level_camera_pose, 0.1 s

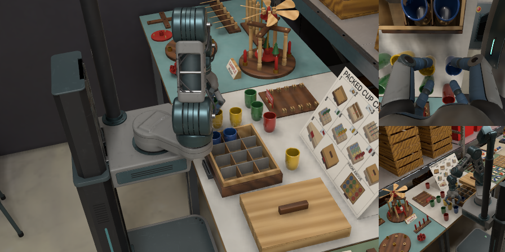R -17 1040 1393, 0 100 0, -87 0 50, 64, tips 0 -41 157, 42 0 157, 0 42 157, -41 0 157. Base. Camera 1142, -5 63 78, 100 7 0
R496760598500600500413500550064t500500500i500500500m500500500r500500500 B500500500

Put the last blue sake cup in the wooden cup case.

Rt500499500i501500500r499500499 B485500500
